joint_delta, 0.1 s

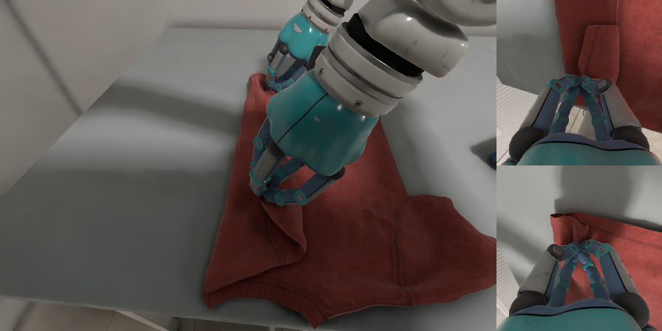R joints 74 26 -84 58 -76 47 -2, 578 -50 29, 12 45 -88, -75 -54 -38, 0, tips 0 -6 124, 9 0 124, 0 4 122, -5 0 124. L joints 87 1 -92 86 -95 95 52, 306 -21 57, 5 39 -92, 62 -74 -27, 1, tips 0 8 124, 8 0 125, 0 -6 125, -9 0 124. Torso joints 463. Base. Head 0 48. Camera 156 0 254, 67 0 -74, 0 -100 0

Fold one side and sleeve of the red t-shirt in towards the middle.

Rt500530476i462500464m500466467r537500461 L492464485450496500487499t500470476i460500460m500539460r539500463 B500500500 E500500
